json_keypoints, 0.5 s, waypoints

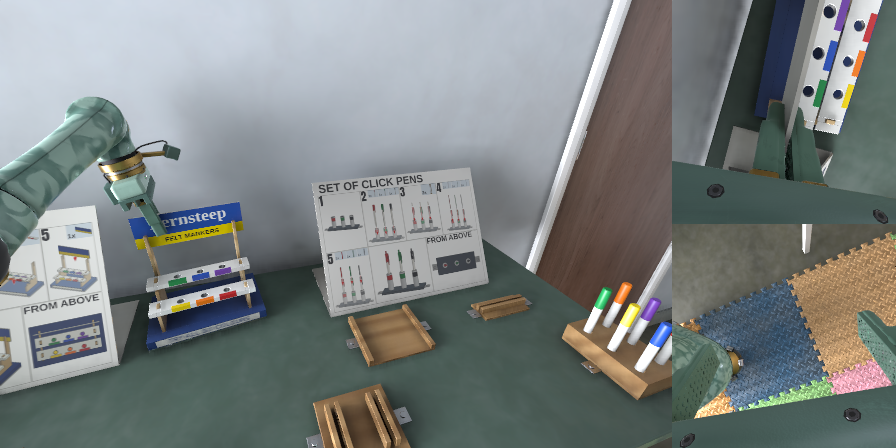R 421 -437 181, 35 24 -91, 57 -82 1, 110. L 529 625 206, 17 -12 -98, -61 -79 -1, 2. Base. Head 28 27. Camera 207 43 498, 78 43 -45, 48 -88 0
{"right": {"points": [379.0, -465.9, 290.1, 383.6, -384.1, 180.9, 458.1, -490.6, 181.6]}, "left": {"points": [508.5, 639.3, 323.5, 522.0, 616.5, 205.9, 535.5, 634.1, 206.2]}, "base": [0.0, 0.0, 0.000], "head": [0.497, 0.467]}

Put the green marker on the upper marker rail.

{"right": {"points": [379.2, -465.5, 290.2, 383.7, -383.7, 181.0, 458.2, -490.3, 181.7]}, "left": {"points": [508.1, 639.6, 321.9, 514.1, 607.4, 204.2, 542.1, 644.1, 204.6]}, "base": [0.0, 0.1, 0.000]}
